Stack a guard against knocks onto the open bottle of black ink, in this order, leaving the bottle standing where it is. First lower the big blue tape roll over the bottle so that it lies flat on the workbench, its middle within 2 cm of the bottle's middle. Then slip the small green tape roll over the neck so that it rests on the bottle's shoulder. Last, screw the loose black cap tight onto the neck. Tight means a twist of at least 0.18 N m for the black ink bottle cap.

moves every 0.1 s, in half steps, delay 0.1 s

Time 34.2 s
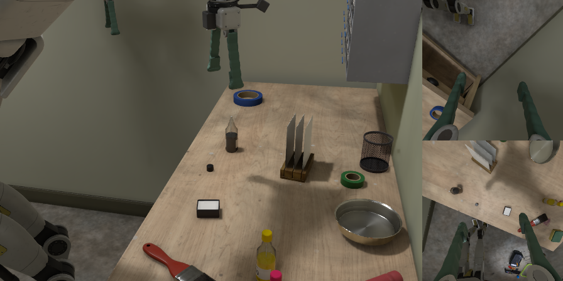C528 R506599502500600500536500407124e457510449 L399612693500600500464500593124e329512686

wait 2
L498500503
L497500510501500498500
L497502514502502497500
L494504519503502495500
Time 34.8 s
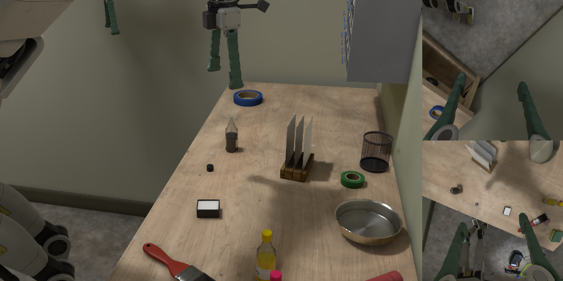C528 R507599502500600500536500407124e457510449 L399612694501600501465500594124e328513687

L492504523504502493500
L492504527505502491500
L490506531505504491500
L488510534506506490500
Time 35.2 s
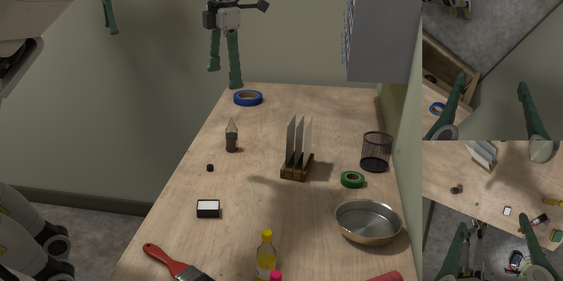C528 R506599502500600500536500407124e457511449 L397613700508600503467499594124e321517689

L488514537508506490500
L488516537508506490500
L489518535509506489500
L492522535509508489500
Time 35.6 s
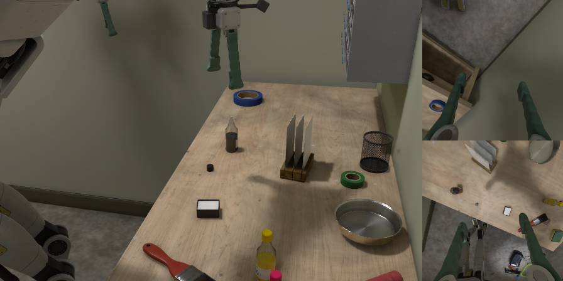C528 R507599502500600500536500407124e457511449 L394617708516598508471497596124e311525692

L495526534509508489500
L496530532509510489500
L501532528510512490500
L508534523511512488500
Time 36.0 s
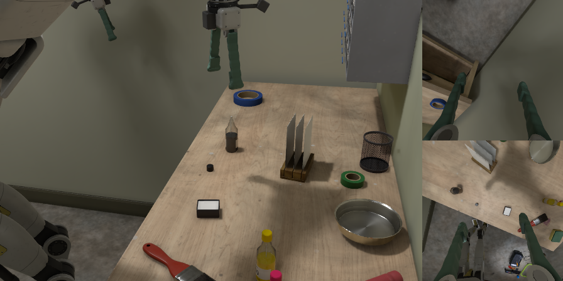C528 R506599502500600500536500407124e457511449 L394623715525596512479493597124e303536695

L515538515511512488500e480566512
L522540510512514491500e486570513
L528540507512516491500e493572512
L536538502512518491500e499570511
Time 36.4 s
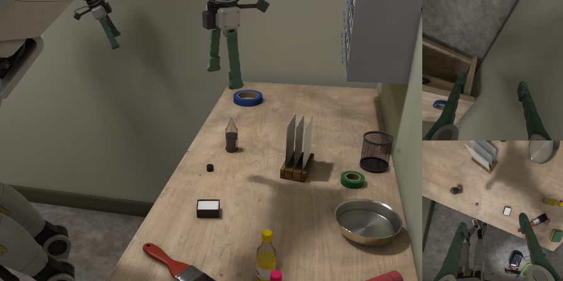C528 R506599502500600500536500407124e457511449 L398632718535592517489486598124e300552697

L542536494514520492500e506572510
L549536486516520493500
L558526482516520493500
L561526477516522493500e533562507
